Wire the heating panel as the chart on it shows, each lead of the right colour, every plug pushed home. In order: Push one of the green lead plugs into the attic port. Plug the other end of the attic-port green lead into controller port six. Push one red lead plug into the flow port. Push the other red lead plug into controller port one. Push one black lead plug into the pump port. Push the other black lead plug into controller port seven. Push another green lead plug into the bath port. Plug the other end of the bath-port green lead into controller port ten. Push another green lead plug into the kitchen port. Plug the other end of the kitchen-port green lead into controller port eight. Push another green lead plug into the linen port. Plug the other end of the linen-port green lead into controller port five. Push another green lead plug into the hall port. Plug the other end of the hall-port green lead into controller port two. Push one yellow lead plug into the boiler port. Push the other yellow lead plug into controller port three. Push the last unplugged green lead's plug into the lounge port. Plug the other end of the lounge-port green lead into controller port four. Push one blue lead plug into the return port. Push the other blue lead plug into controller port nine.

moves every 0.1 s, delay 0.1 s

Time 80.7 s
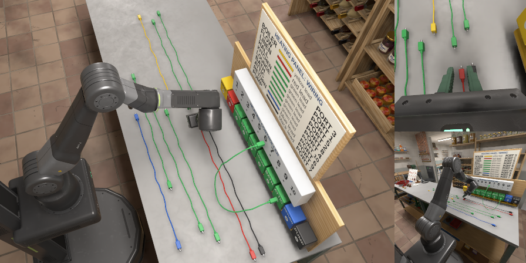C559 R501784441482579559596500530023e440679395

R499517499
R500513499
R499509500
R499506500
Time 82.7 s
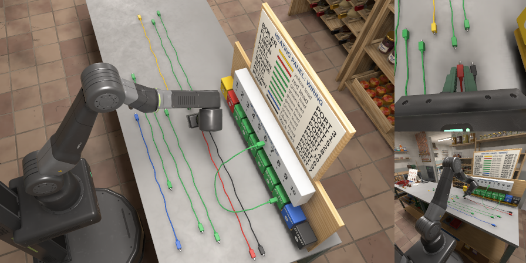C559 R501773441486579560597500524013e435675394

R503466502500521500500
R504481503500526500500
R504494503500527500500
R504499502500527500500
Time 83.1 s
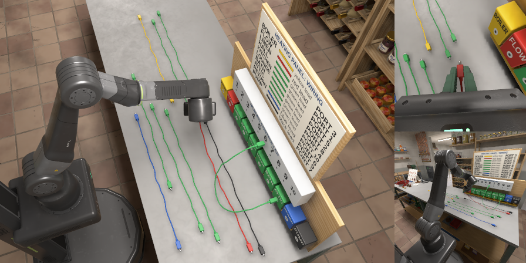C559 R503767443506579561600501490013e424667391

R505499501500528499500
R505498501500528499500
R504498501500528500500
R504499500500528500500
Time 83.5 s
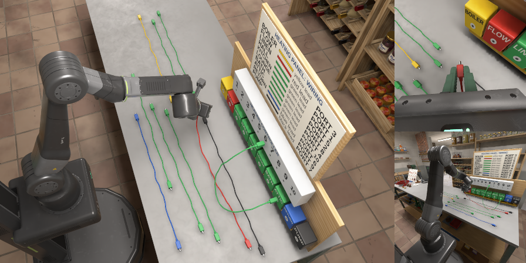C559 R505767443530579553587501450013e416663392

R503500499499527500500
R503499499499526501500
R502499499498525502500
R505500500499524501500
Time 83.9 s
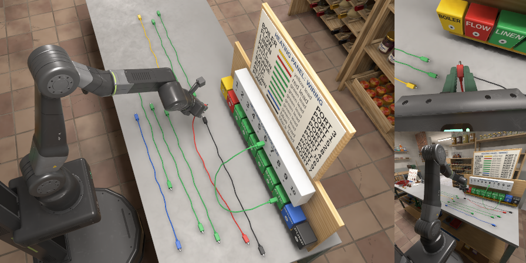C559 R507767443546581536561501421013e411662396

R508501502500522498500
R512503503501520497500
R521507507502515498500
R530512509501509499500
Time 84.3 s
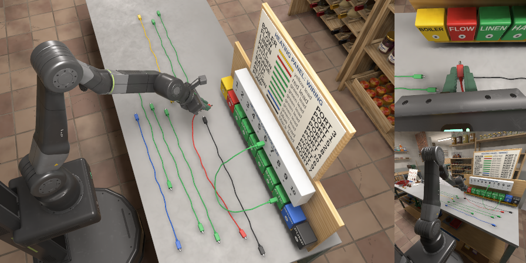C559 R513769445557579522536500407013e414665402

R528512508
R520508506
R509503502
hold
